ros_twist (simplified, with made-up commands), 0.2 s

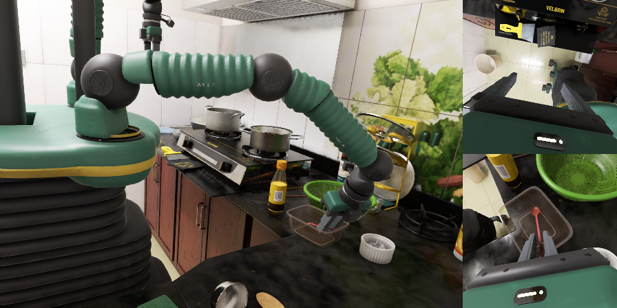R 607 -317 44, 11 49 -87, 98 -21 0, 18. L 300 406 426, 0 0 -100, 0 -100 0, 110. Base. Camera -38 -872 450, 48 84 -26, 88 -48 9

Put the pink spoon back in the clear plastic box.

right_twist: {linear: {x: 0.000, y: 0.000, z: 0.000}, angular: {x: 0.00, y: 0.00, z: 0.00}}
right_gripper: {position: 0.018}
left_twist: {linear: {x: 0.000, y: 0.000, z: 0.000}, angular: {x: 0.00, y: 0.00, z: 0.00}}
left_gripper: {position: 0.110}
cmd_vel: {linear: {x: 0.000, y: 0.000}, angular: {z: 0.00}}
